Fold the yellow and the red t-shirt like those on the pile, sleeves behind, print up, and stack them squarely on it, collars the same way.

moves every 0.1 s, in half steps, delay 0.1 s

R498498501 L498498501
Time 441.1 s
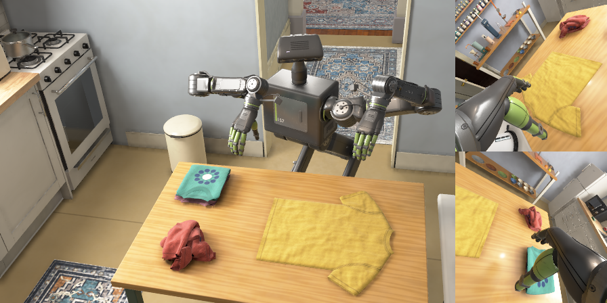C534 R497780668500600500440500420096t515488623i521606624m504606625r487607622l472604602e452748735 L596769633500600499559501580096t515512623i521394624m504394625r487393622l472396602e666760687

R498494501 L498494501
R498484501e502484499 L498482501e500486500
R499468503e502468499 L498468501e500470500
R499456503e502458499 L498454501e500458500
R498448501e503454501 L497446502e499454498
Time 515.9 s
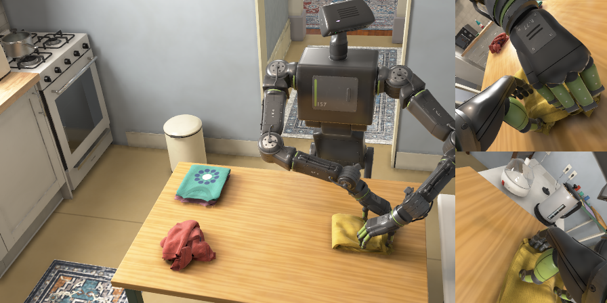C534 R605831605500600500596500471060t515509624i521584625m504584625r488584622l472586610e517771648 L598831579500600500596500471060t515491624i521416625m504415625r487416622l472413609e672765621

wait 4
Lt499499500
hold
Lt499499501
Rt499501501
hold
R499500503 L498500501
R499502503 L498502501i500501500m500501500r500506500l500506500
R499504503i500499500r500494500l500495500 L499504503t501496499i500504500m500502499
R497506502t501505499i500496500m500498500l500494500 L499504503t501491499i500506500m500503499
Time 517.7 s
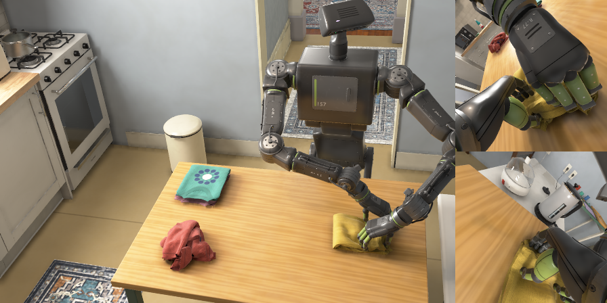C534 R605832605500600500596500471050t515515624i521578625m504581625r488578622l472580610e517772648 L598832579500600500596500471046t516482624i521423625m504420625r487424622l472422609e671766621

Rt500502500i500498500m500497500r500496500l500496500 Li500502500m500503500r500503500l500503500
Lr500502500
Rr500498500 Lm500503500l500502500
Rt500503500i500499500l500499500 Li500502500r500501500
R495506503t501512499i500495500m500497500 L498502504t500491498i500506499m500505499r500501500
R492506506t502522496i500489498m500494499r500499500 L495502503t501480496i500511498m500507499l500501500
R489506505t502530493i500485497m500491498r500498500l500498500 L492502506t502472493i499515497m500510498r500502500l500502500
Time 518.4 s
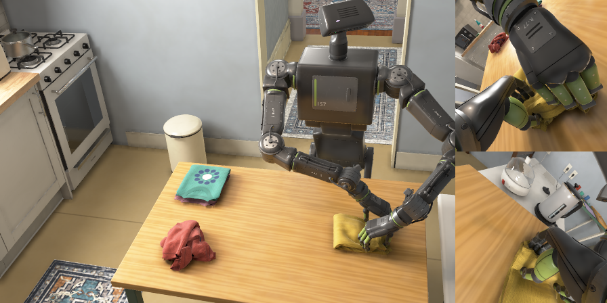C534 R606832605500600500596500471046t515515624i521575625m504576625r488571622l472574610e517772648 L597832579500600500596500471041t515481624i521426625m504424625r487430622l472428609e671766621

R489504505t502526493i500486497m500490498r500496500l500496500e493498500 L492502506t502477493i499513497m500509498r500503500l500503500
R489502505t502517495i500489498m500491499r500495500l500494500e492496498 L492500506t501483494i500512497m500509498r500505500l500505500
R490502507t501511496i500489497m500492499r500494500l500494500 L492500506t501487496i500511497m500507499r500505500l500505500
R490502507t501511496i500488497m500493499r500494500l500494500 L491502504i500511497m500506499r500505500l501505500
R489502505t501512496i499488497m500493499r500495500l501495499 L491502504t501487495i500511497m500506499r500504500l501504500
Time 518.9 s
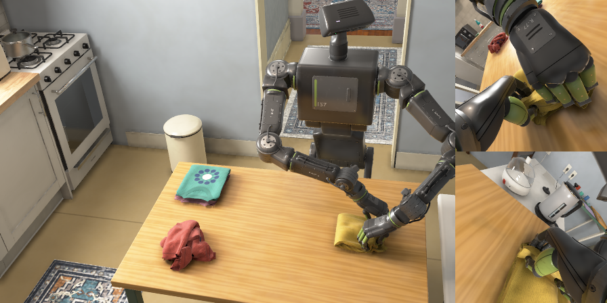C534 R604832606500600500596500471010t516540620i521563624m504566624r488566622l472568610e515771648 L596833580500600500596500471011t516461620i521437623m504435623r487435622l472433609e670766620

R489502505t502513496i499488497m500493499r500496500 L491502504t501486495i500512497m500506499r500504500l500504500
R487502506t502514495i499487497m501493499r500496500l500497500 L489502505t501485495m500506499
R487504506t502515494i500486496m501492498r500496500l500497500 L490504507t501484494i499513497m500506499r500502500l500502500
R489504505t502516494m501492498r500496499l500497500 L490504507m500506498r500502500l500502500
R491504504t502517493i500485495m500492497r500496499l500497500 Lt501483493i499514496m501507498r500502500l500502500
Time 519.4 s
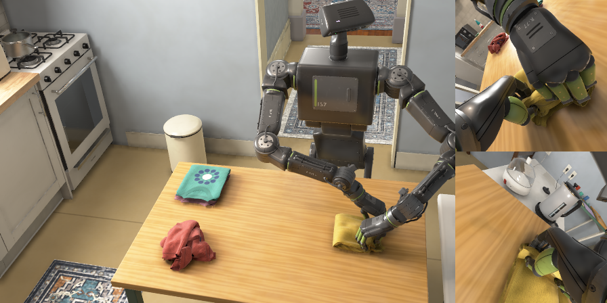C534 R602832606501600500596499471008t516539621i521562625m504563625r488560622l472562609e513771649 L594832580500600500596500471009t517462621i521438624m504437624r487440622l472438609e669767620

Ri499485495m500492498 L495504503t501482493r500503500l500502500
Rt502518493r500497500l500498500 Lt501481493i499514495m501507498l500502500
Rm500492498r500497500 Lm500507498r500502500
Rt502519492i499484494m500491497r500496499l500498500 Lt501480492i499514495
Li500515495m500508498r500502500l500501500
hold
Rl500499500 Ll500501500
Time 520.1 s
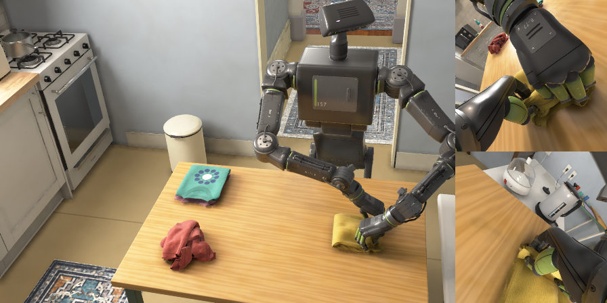C534 R601832607501600500596499471007t516539622i520561625m504561625r487557622l472557609e512771649 L593832581500600500596500471007t517462622i521439625m504440625r487444622l472442609e669767620

Rt502520492i500483495m501491497 Lt501479492i499516495m500508497l500502500
Lt501479491r500501500
Ri500483494r501497500 Lt501478491i499516494r500502500
Rt502521491i499482493m500490496r501496500l500498500 Li499517494m501509497l501501500
Lt501477491
Rr500496499
Lr500502499l500501500
R495504503 L499506503t501476490i499517493m500509496
R495498503 L499500503l500501500
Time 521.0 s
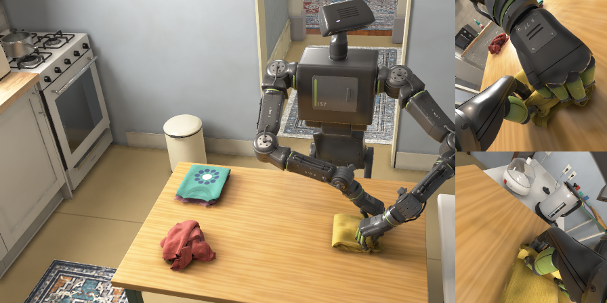C534 R601832607501600500596499471006t516539622i520561626m503560625r487555623l472554609e512771649 L593832581500600500596500471007t517462623i521440626m504440626r487446622l473445609e669767620

R495490503t502522490 L499490503m500510496
R493480505 L495480503l500501500
R493468505 L493468505i498518493r500502500
R493462505 L493460505t501476489
R492462506m501491496 L492460506e503480493
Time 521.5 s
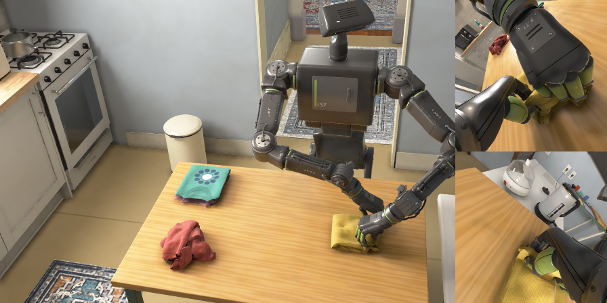C534 R600828607500600500596500471006t516539622i520560626m503559625r487555623l472554609e510769648 L592828581500600500596500471006t517462623i521440626m504442626r487447621l473446609e670765620

R490464507i500482493 L489462505e500480493
R487464506 L487464506
R483466507 L483466507
R481468508 L481468508
R484472508 L483472507
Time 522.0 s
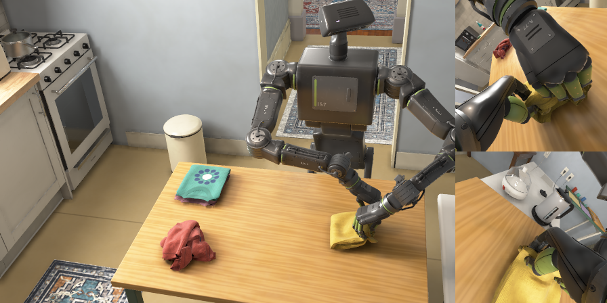C534 R597819608500600500596500471006t516539623i520560626m503559625r487555623l472554609e506765648 L589819582500600500596500471006t516462623i519440626m503442626r487448622l472446609e670761618

R487478506 L487478506
R493488505 L492488506
hold
Ll500501500
hold
R498496504 L498496501
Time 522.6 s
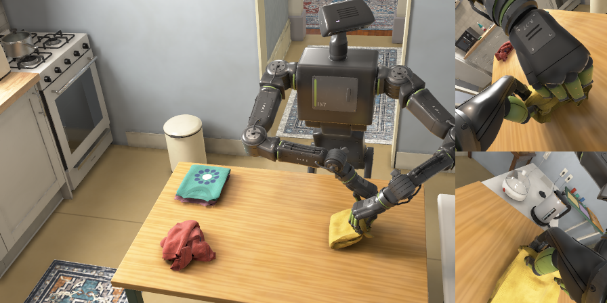C534 R594814609500600500596500471006t516539623i520560626m503559625r487555623l472554609e503763648 L587814583500600500596500471006t516462623i519440626m503442626r487448622l472447609e669759617

R493488505 L493488505
R487480506 L486478507
R478468507 L477466509
R471456510 L472458509
R469452511e471468503 L469454511
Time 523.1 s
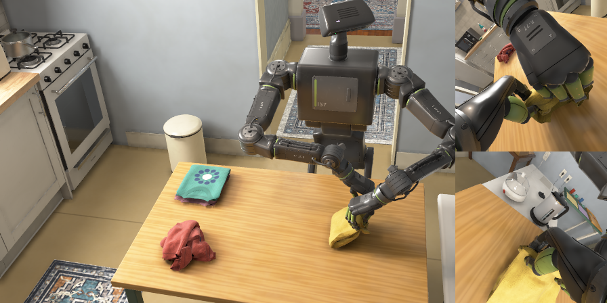C534 R591809609500600500596500471006t516539623i520560626m503559625r487555623l472554609e500761649 L583809584500600500596500471006t516462623i519440626m503442626r487448622l472447609e668758616

R472452512 L469452511
R472452512 L473452511m501509496
R472450512 L473450511e484474487
R473448511500498500500 L473448511500498500500
R473446511500496500500 L475446512
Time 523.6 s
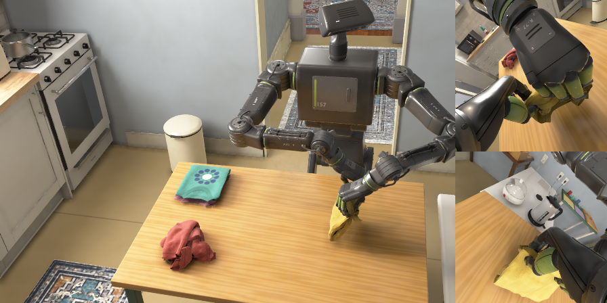C534 R583796612500600500596500471006t516539623i520560626m503559625r487555623l472554609e492753650 L575796586500600499596500471006t517462623i519440626m504442626r487448622l472447609e664753613

R473448514 L475450512500498500500
R473452514500496500500 L475452512500496500500
R471462515501492502500 L477460513500492500500
R470468516500488500500 L480470514500488500500
R467476520500484500500 L484476516500484500500
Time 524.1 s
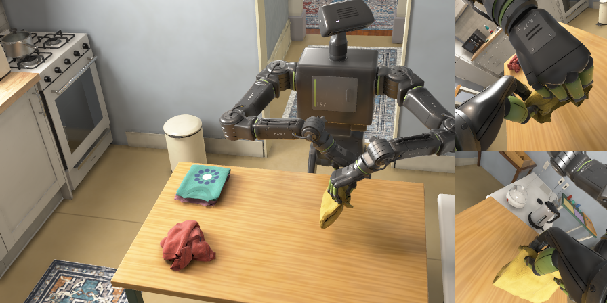C534 R575784615500600500597500477006t516539623i520560626m503559625r487555623l472554609e486747653 L569784589500600500597500477006t516462623i519440626m504442626r487448622l472447609e660747611

R467480523500480500500 L485478517500480500500
R467482523500478500500 L486482519500478500500
R464484522502478499500 L486484522500478500500
R464486522503478501500 L487486521500478500500
R464488522501478502500 L487488521500478500500
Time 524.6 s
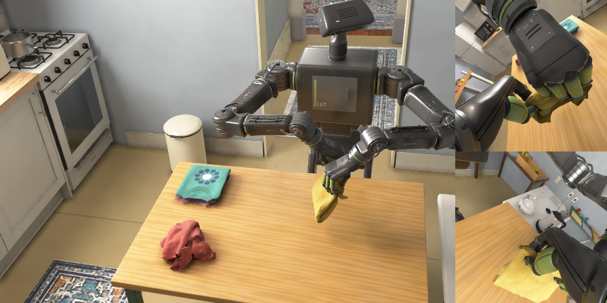C534 R566779620500600500600500496006t517539623i520560626m503559625r487554623l472554609e480746658 L565779594500600500600500496006t516462623i519440626m504442626r487448622l472447609e661744610

R464490522500478500500 L486490522500478500500
R466494521500478500500 L486494522502478499500
R466494521500478500500e485496513 L486496522502478499500e494484499
R465496519501480502500 L487494521500478500500e491486497
R466496518501480502500 L486494522499478498500e492490496
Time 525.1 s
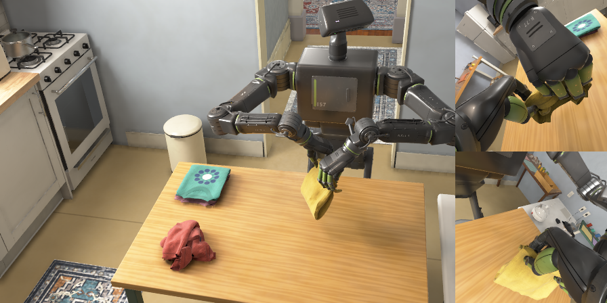C534 R556777626500600500599500517006t518539622i520560626m503558625r487554623l472554609e475746662 L561778599500600500599500517005t515462623i519440626m504442626r487448622l472447609e660741610

R466496518500478500500 L487496523499478498500
R466496518500478500500 L487496523500478500500
R465494516500478500500 L486494522500478500500
R465496516501478502500r500498499 L486496522499478498500
R467496515501478502500 L485496525500478500500
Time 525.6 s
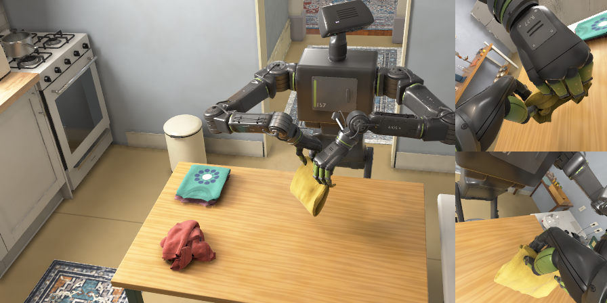C534 R546777630500600500592500539005t518539622i520560626m503558625r487554622l472554609e472747666 L556777605500600500592500539005t515462623i519440626m504442626r487448622l472447609e655738608

R468494517500478500500 L487496523500478500500
R468494517500478500500e491494511 L487496523499478498500
R468496517500478500500 L486496526499478498500
R467496515501480502500 L485496525500478500500
R467496515501480502500 L486496526500478500500
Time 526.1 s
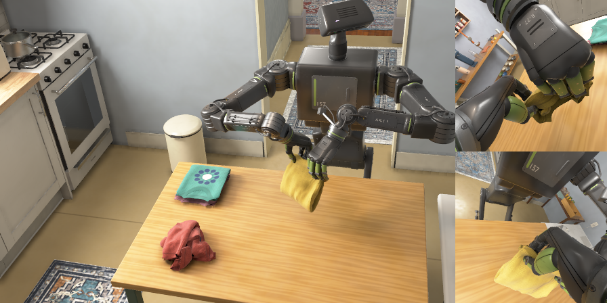C534 R538776634500600500583500556005t519539622i520560626m503558625r487554622l472554609e470746668 L553776611500600500583500556005t515462623i519441626m504442626r487448622l472447609e649736607

R469494514500478500500 L486494526500478500500
R470494513500478500500 L486496526499478498500
R470494513501478502500 L486496526501478497500
R469496514501478502500m501492497 L484496526500478500500
R470496513498478501500e491484508 L485496525500478500500
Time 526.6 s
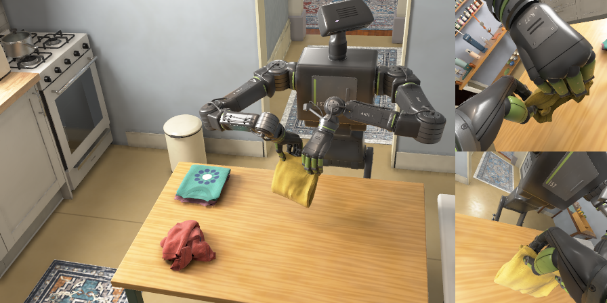C534 R529775637500600501570499572005t519539622i520560626m503558625r487554622l472554609e468746670 L548775618500600500569500572005t515462623i519441626m504442626r487448622l472447609e638734606

R470494513498478501500e488470511 L486496526499478498500
R472494512501478502500t499523490r501498499l500499500e490472510 L486494526499478498500
R477496509501482502500e493480507 L489494522500482500500
R483496507500488500500e495484506 L492496517500488500500
R493496505500494500500i500482493m501492496e498490501 L498498508
